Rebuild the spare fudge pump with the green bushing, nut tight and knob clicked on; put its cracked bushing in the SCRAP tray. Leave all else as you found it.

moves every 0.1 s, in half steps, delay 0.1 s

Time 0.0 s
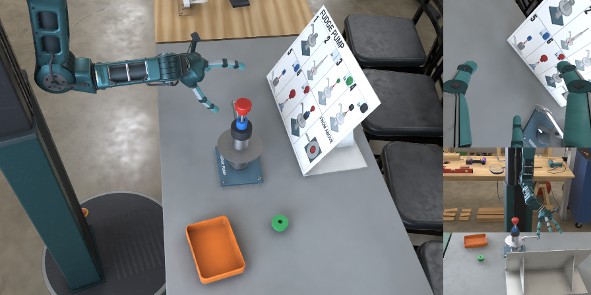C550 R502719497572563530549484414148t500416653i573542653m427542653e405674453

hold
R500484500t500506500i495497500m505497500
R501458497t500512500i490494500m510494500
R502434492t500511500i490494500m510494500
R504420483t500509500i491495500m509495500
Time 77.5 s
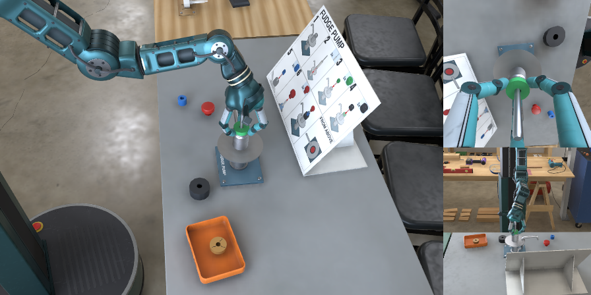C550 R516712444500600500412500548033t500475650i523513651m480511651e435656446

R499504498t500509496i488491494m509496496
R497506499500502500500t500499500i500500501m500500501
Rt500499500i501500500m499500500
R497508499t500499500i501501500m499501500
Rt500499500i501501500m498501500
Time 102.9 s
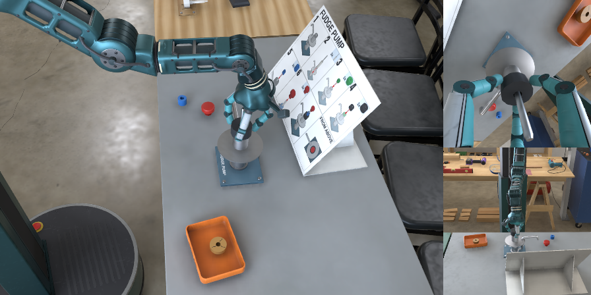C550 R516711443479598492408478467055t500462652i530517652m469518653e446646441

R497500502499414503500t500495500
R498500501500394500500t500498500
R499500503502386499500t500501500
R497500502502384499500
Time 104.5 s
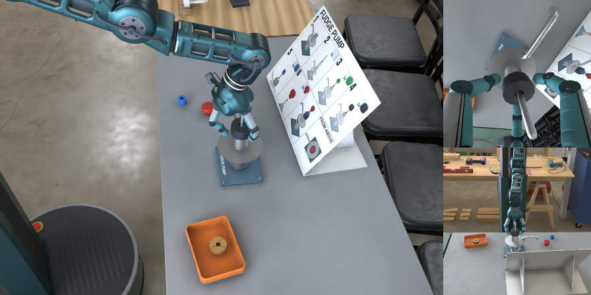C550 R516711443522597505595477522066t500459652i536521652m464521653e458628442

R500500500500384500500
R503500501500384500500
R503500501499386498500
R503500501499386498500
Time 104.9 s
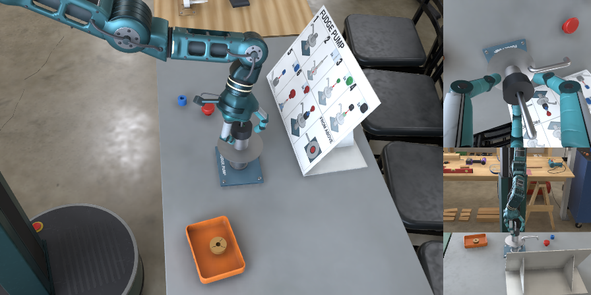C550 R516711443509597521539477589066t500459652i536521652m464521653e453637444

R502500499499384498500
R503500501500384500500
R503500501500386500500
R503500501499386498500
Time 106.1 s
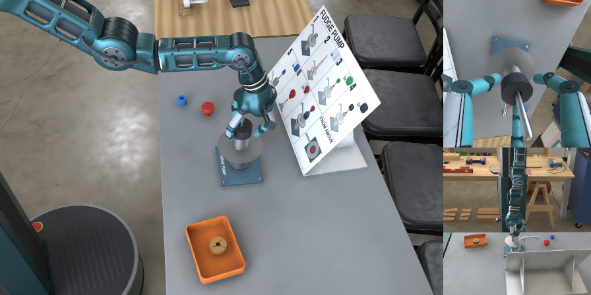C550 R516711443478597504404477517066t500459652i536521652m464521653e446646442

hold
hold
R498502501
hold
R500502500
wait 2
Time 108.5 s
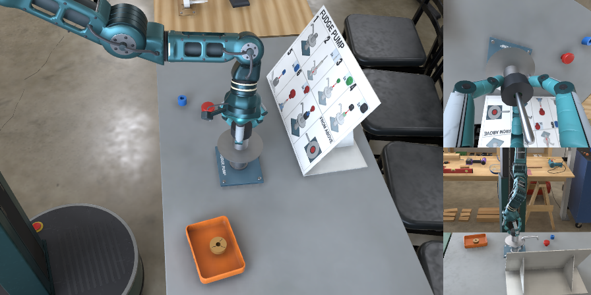C550 R516712444506597522522478595049t500466651i527516651m471517652e451639444

R494498499501616502500
R494498499503616501500
R496498500503616501500t500529488m536478478
R496498500503616501500
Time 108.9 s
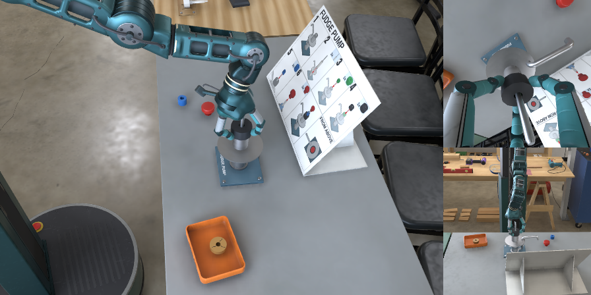C550 R516712444520597510585477548049t500466651i527516651m471517652e456632444

R496498500503616501500
R496498500502616499500i467481481
R497498502502616499500
R498498501502616499500m536479478
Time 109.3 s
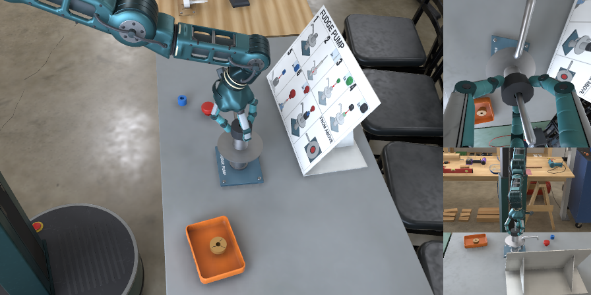C550 R516712444522597492593477470049t500466651i528516651m471517652e457630442

R498498501502616499500t500528488
R498498501502616499500
R500498500502616499500
R500498500501616497500i467481481m535479479
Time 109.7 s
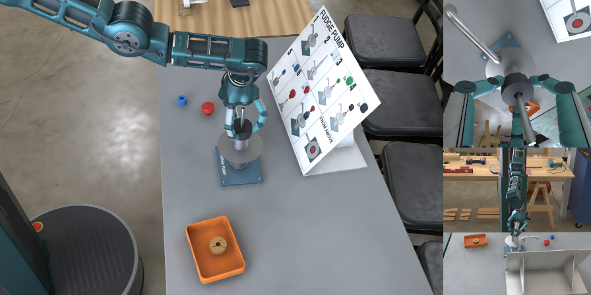C550 R516712444509597479541477412049t500466651i528516651m471516652e454635440

R499498498501618497500
R499498498501618497500
R499498498499616498500
R499498498499616498500
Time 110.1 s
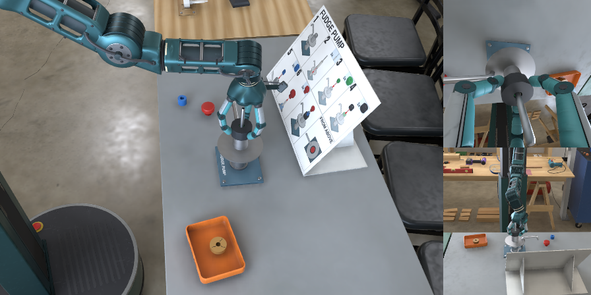C550 R516712443490597479462477410049t500466651i527516651m471516652e450642440

R499498498499614498500
R499498498499598498500
R499498498499574498500
R500498500499542498500
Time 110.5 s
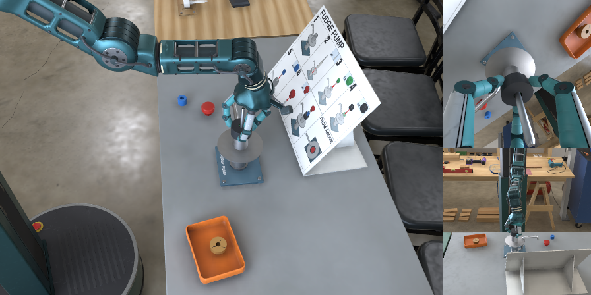C550 R516712443479597491411477460049t500466651i527516651m471517652e447645441

R498498501499516498500
hold
hold
Rt500523492i474485487m528483486
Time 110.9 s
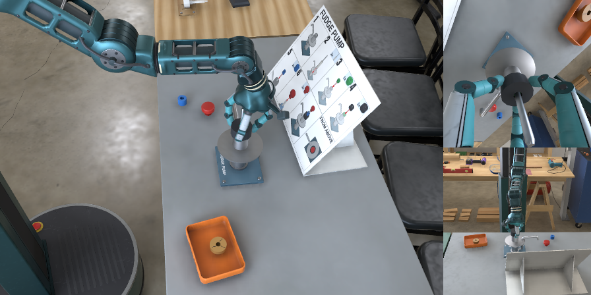C550 R516712443479597493407478472049t500465651i527516651m471517652e446646441

Rt500508498i491495497m510494497
Rt500499500i500500501m499500500
R498498501500496500500t500499500i501501500
R498498501502482499500t500499500i501501500m499501500
R498498501504464495500t500499500i501501500m499501500
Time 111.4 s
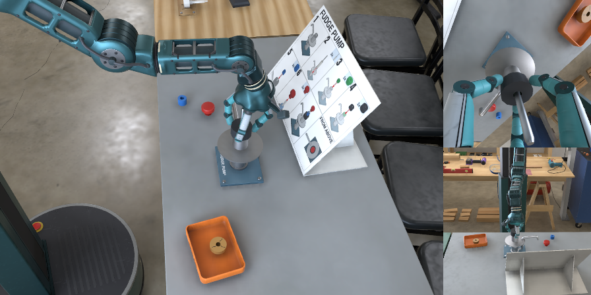C550 R516712443479598493407478469054t500463652i529517652m470518653e446646441

R498500501506442491500t500496500i505503500m495503500
R497500499509426487500t500495500i506503500
R497500499511420488500
R497502499512418490500t500499500
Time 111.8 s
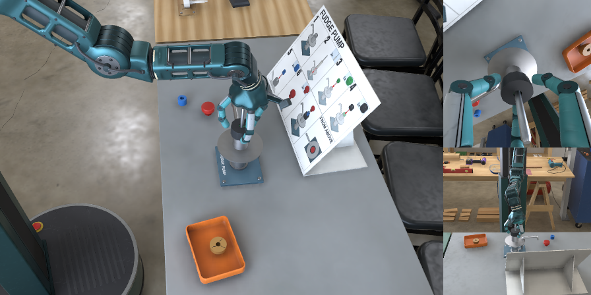C550 R516712443491599491433487427065t500458652i535520652m465520653e443649438

R501500497513416491500t500501500
R501500497513418494500
R501500497512426497500
R502500499512434500500
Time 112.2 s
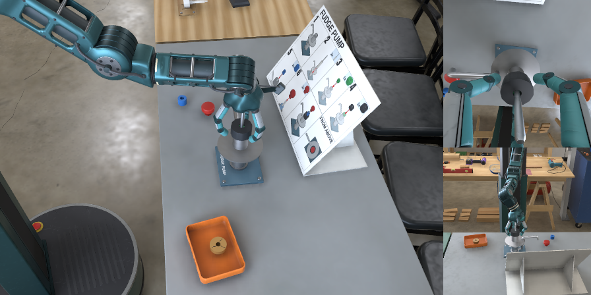C550 R516712443499600496478496403066t500458652i535520652m465520653e446646435

R500500500507458500500
hold
R497500499
hold
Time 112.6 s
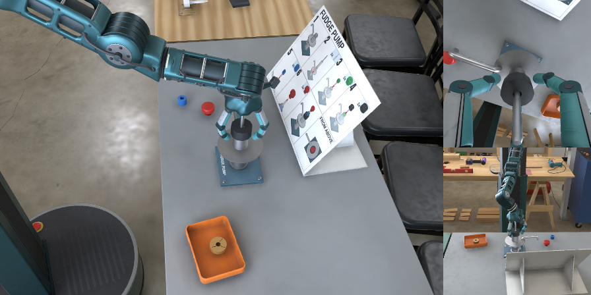C550 R516712443500600500503500400066t500459652i536521652m465520653e453636432

hold
Rt500501500i498499500m502499500
Rt500507500i493496500m507496500
Rt500511500i490494500m511494500
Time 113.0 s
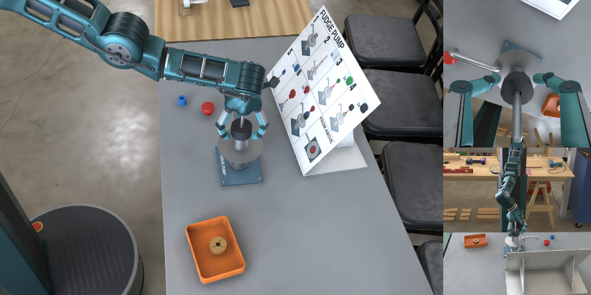C550 R516712443500600500502500400061t500461652i533519652m467519653e453636432

R500500500500502500500t500511500i490494500m510494500
Rt500504499i493496498m506496498
R500500500500504500500t500517493i478487489m521488489
R500500500500514500500t500529486i464479477m534480478
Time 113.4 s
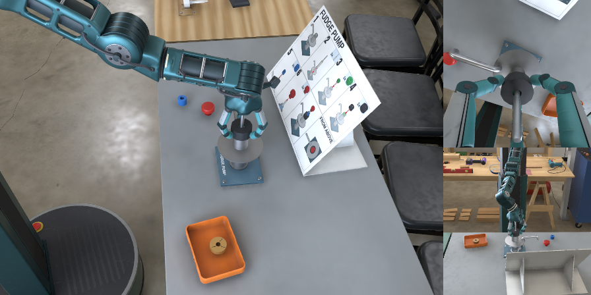C550 R516712443500600500501500400050t500465652i529517653m473516652e453637432

R500500500500528500500t500532485i462478475m536479476
R498498501500536500500
R498498501500538500500
R500498500500540500500
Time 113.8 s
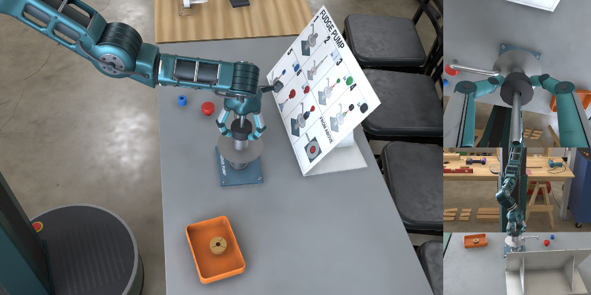C550 R516712443500600500478500402048t500466652i528516652m473516652e447644433

R500498500499540498500
R500498500499540498500
R500498500500540500500
R500498500500540500500
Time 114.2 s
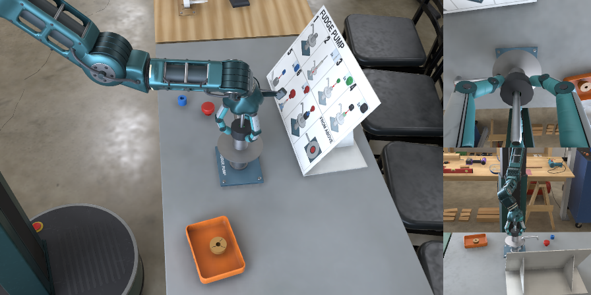C550 R516713443500600500454500411048t500466652i528516652m473516652e443649434

R500498500499540498500
R500498500499540498500
R500498500500538500500
R499498498500530500500
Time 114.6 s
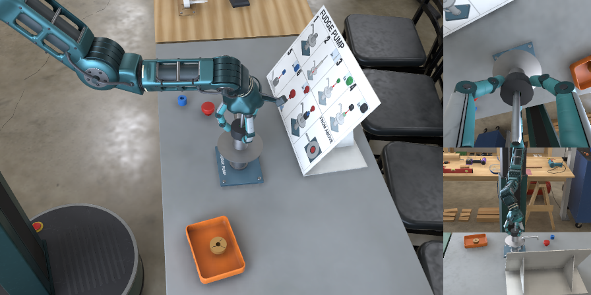C550 R516713443500600500432500427048t500466652i528516652m473516652e438654435

R500498500498522501500
R500498500498520501500
R498500501500498500500i464479477
hold
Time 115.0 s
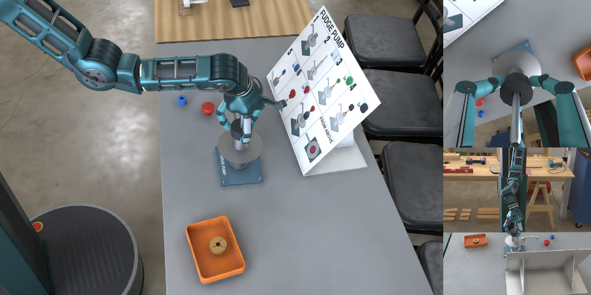C550 R516713443500600500424500436048t500466652i528516651m472516652e437655436

hold
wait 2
Rt500522491i474484487m527484486
R498498501500500500500t500507498i492495497m509495497
Rt500499500i501500500m499500500
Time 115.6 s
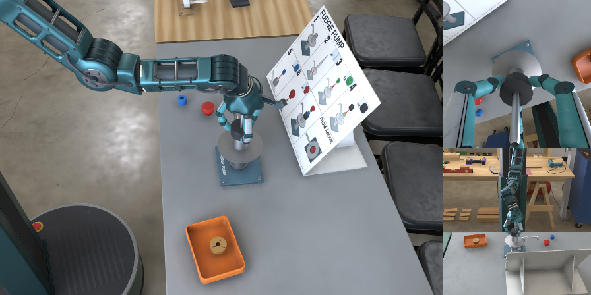C550 R516713443500600500426500432048t500466652i528516651m472516652e437655436

R498500501t500499500
Rt500499500i501501500m499501500
R498496501500502500500t500498500i501501500m499501500
R500474500t500494500i505503500m493504500
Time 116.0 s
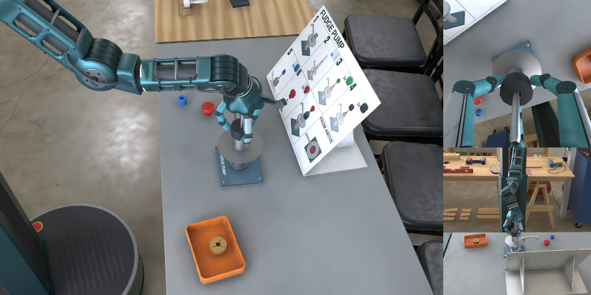C550 R516712443500600501426500432055t500463652i530518652m470517652e437655436

R500450500t500494500i506504500
R499428498t500497500m495503500
R499418498
R500414500
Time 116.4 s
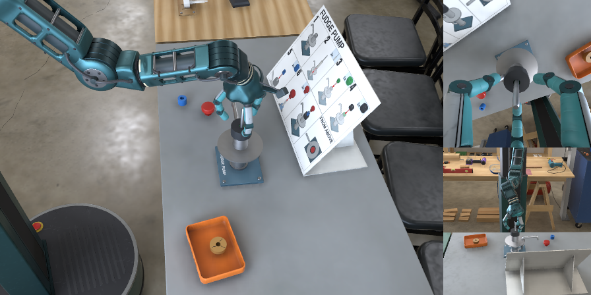C550 R516701443500600501426501433067t500458652i536521652m464521652e437655436

R499418503500500500500
R495438508500500496500
R490462514500498488500
R479492526502496477500
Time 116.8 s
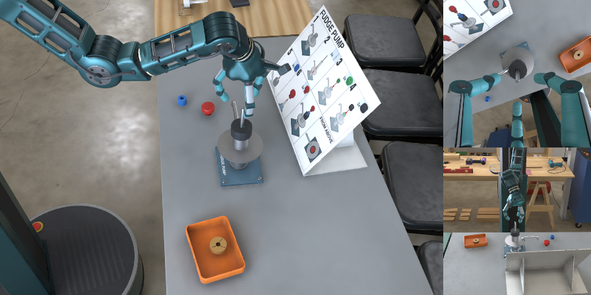C550 R515686444503600500426503433067t500458652i536521652m464521652e439653436

R469514537503494465500
R462532548504492455500
R456542554505490449500
R452548559508490445500
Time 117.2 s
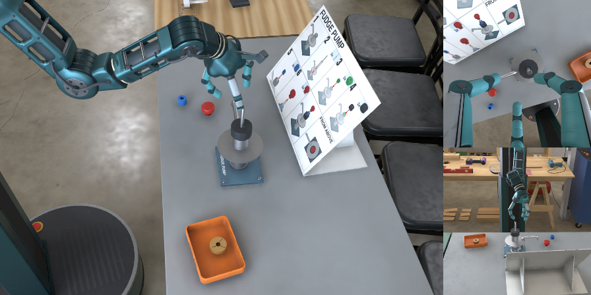C550 R510689453530595503433523429067t500458652i537521652m464521652e424664439

R450552563510488446500
R446554568514486448500
R446558571516486451500
R445562569514488467500
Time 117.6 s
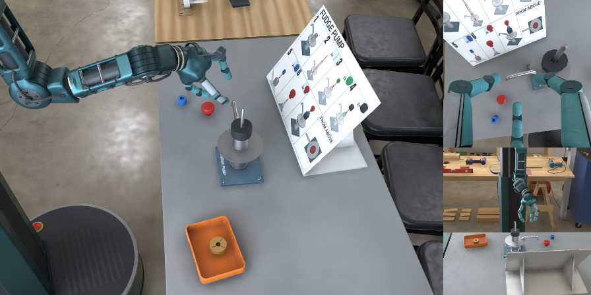C550 R500699467562577514454551427067t500458652i537521652m464521652e395675441

R446564571510488489500
R449560576501486516500
R453556578493484538500
R457550573486486549500
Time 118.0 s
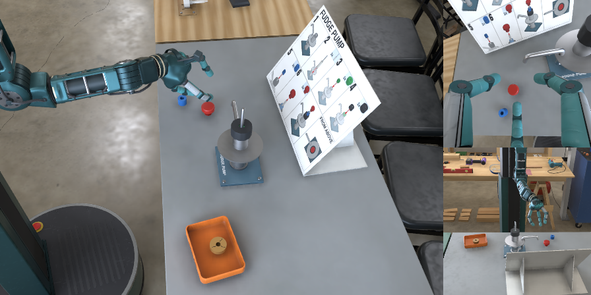C550 R489712482561575523461554425067t500458652i537521652m464521652e382676440

R460548566483488551500
R462544563479490552500
R462542560476490548500
R466540558475490547500
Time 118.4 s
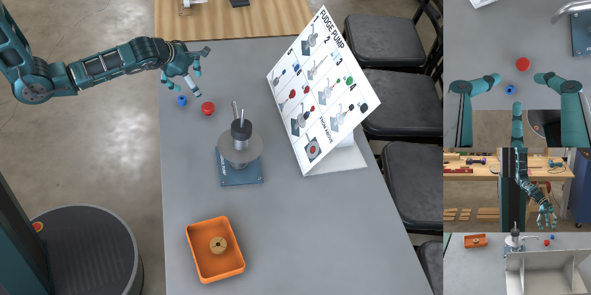C550 R479723498525596514453524415067t500458652i537521652m464521652e396674447

R470540553474492545500
R477538538480494532500
R485536521489496516500
R493524507497498507500
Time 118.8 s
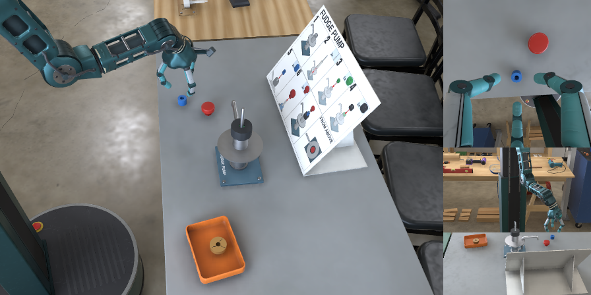C550 R473732505501600500453501412067t500458652i537521652m464521652e407670456

R499510503
hold
R500500500
hold
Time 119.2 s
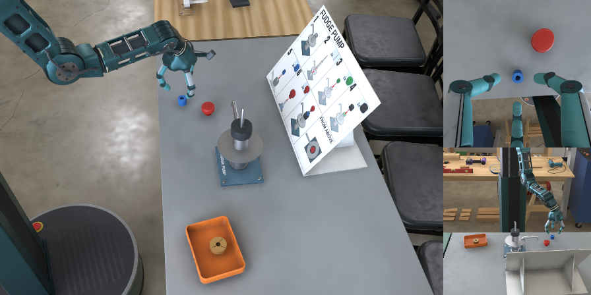C550 R473733506500600500454501411067t500458652i537521652m464521652e408670456

hold
R499518498t500502500i498499500m502499500
R498538497t500508500i493496500m507496500
R498548497t500511500i490494500m510494500
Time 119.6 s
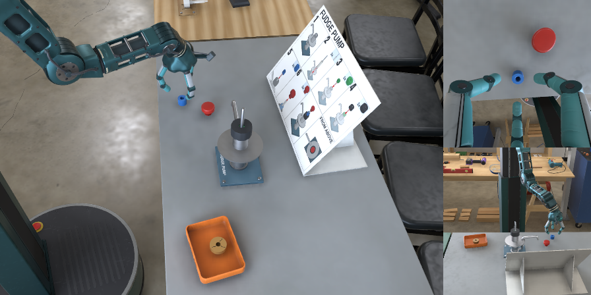C550 R473736506500600500454500411065t500459652i536521652m465520652e408670456

R499548498t500503500i496498500m505497499
R500546500t500513496i483490494m518490493
R500538500t500503500i498499500m502499500
R500520500t500507499i492496498m507496498
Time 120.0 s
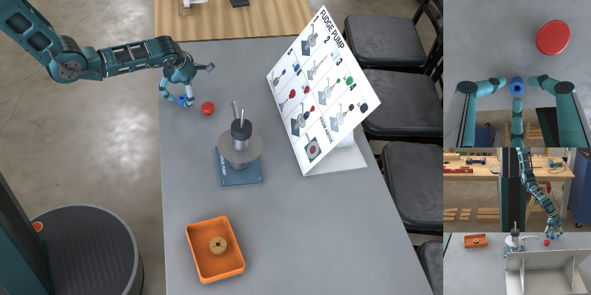C550 R472746505500600500454500411036t500472650i523513650m478512649e410669457

Rt500515495i482490492m517490492
R500500500t500497501i503502502m496502502
Rt500492503i509505504
Rt500490504i512507505m488507505
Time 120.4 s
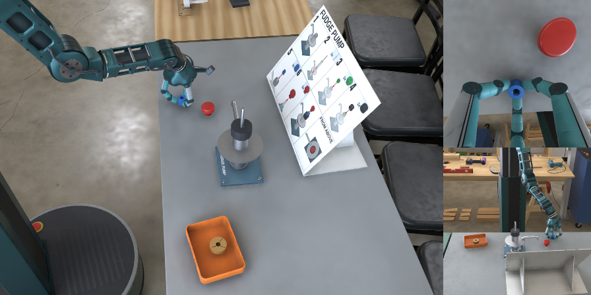C550 R472747505500600500454501411029t500475650i519511650m481511650e410669457

Rt500500501i501501502m499501502
Rt500509500i492495500m508496500
Rt500514500i489494500m511494500
Rt500510500
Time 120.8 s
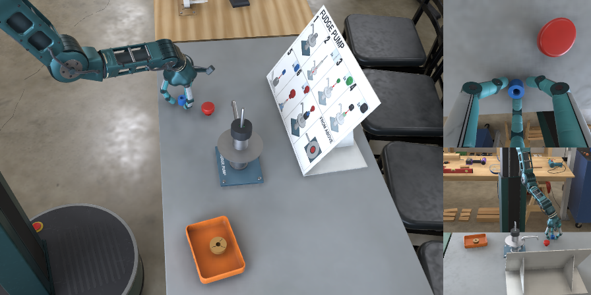C550 R472747505500600500454501411028t500478653i520511653m481511653e410669457

Rt500509496i488493495m511493495
Rt500519489i475486484m525486484
R500496500t500527482i465480472m535480472
R502474499t500528482i465480471m535480471
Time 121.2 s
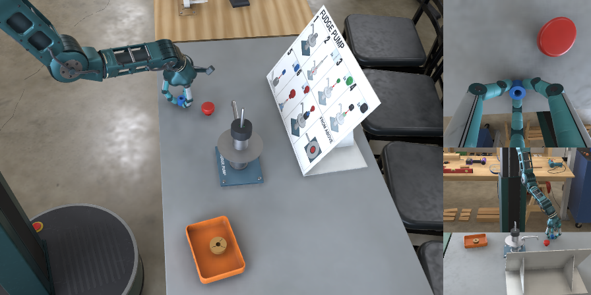C550 R472747505500600500454500411021t500482652i517510652m484509652e410669457

R502450496501502497500t500528482i464479470m536479470
R509438485507504488500
R517438470516508478500
R526442455523510466500
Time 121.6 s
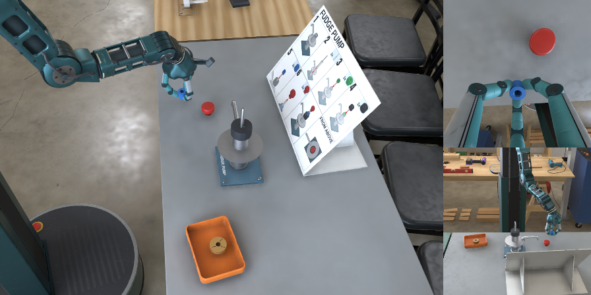C550 R474737503506600504452506412020t500482651i516509652m484509652e406671455

R532448446525514458500
R535450440525514453500
R538450437525516450500
R542446435522518450500
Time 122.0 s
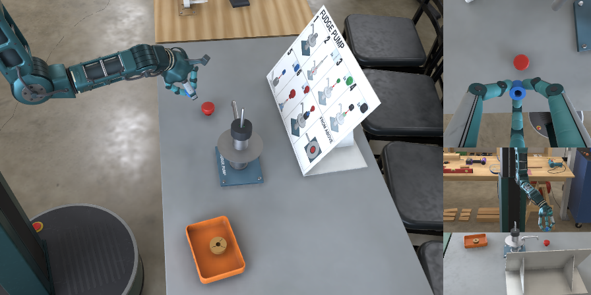C550 R481726493536591519451536421020t500482651i516509652m484509652e392675445

R545444430520518449500
R549440425516520451500
R549440425512520459500
R544446436504518483500
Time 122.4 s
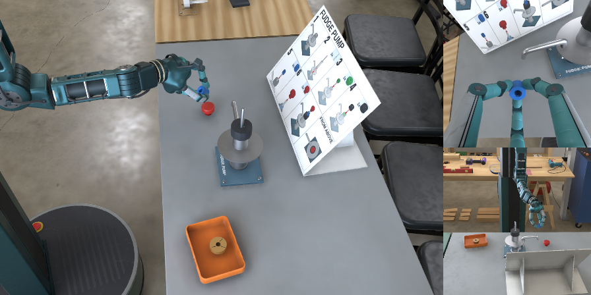C550 R492711477570568523459563434020t500482651i516509652m484509652e381676440

R539454449497514509500
R536458456492512522500
R540454451492514531500
R546446442489516543500
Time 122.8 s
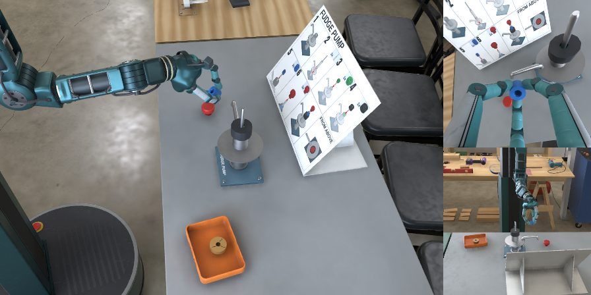C550 R500702466563577514447555436020t500482651i516509652m484509652e389675441

R552440433490518551500
R550442434491520556500
R548444438492518555500
R545448445495516555500
